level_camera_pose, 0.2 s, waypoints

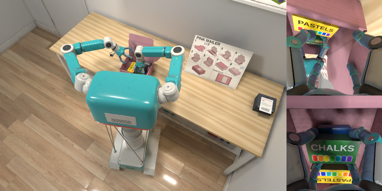R -82 1289 1059, 0 100 0, -93 0 -36, 73, tips 0 -46 123, 43 0 123, 0 40 123, -38 0 123. L -180 1207 1135, 63 78 2, -56 43 71, 89, tips 0 51 123, 51 0 123, 0 -51 123, -49 0 123. Base. Camera 1322, -4 84 53, 100 5 0
R480822515500600500407500464073t500500500i500500500m500500500r500500500 L455802534563578502444543571089t500500500i500500500m500500500r500500500 B500500500

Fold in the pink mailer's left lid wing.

R480824515500600500407500464058t501514498i475500494m500476494r523500494 L446801530561579498443545569089r494500500
